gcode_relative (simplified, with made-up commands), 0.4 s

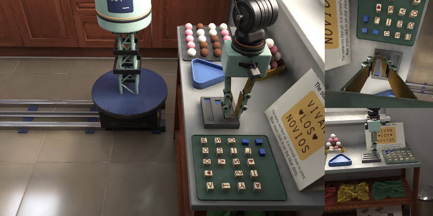R 835 433 53, 0 0 -100, 0 -100 0, 23. Base. Camera 1583 189 751, -73 1 -68, 0 100 1

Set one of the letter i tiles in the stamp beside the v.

G91 G1 X2.1 Y0.0 Z9.9 A0.0 B0.0 C0.7 S33.6
